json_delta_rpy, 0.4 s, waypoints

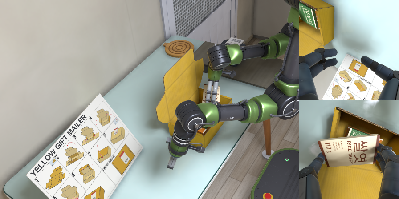R 432 167 125, 13 12 -98, -43 90 6, 114, tips 0 -64 147, 12 67 147, -12 67 147. L 385 522 146, 44 -34 -83, -15 89 -44, 47, tips 0 33 129, 12 -32 131, -12 -32 131. Base. Camera -139 1175 1114, 51 -56 -65, -81 -57 -14

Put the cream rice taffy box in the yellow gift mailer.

{"right": {"position": {"x": 10.4, "y": 50.6, "z": -39.6}, "rotation": {"roll": -4.7, "pitch": 3.6, "yaw": -10.0}, "grip": 0.79, "thumb": {"thumb_x": 0.0, "thumb_y": 30.6, "thumb_z": 2.5}, "index": {"index_x": 0.0, "index_y": -26.9, "index_z": 3.5}, "middle": {"middle_x": 0.0, "middle_y": -29.0, "middle_z": 2.9}}, "left": {"position": {"x": -0.1, "y": 0.1, "z": -0.1}, "thumb": {"thumb_x": 0.0, "thumb_y": 0.4, "thumb_z": 0.0}, "index": {"index_x": 0.0, "index_y": -0.2, "index_z": 0.0}, "middle": {"middle_x": 0.0, "middle_y": 0.1, "middle_z": 0.0}}, "base": {"forward": 0.0, "left": -0.1, "turn_left": 0.0}}
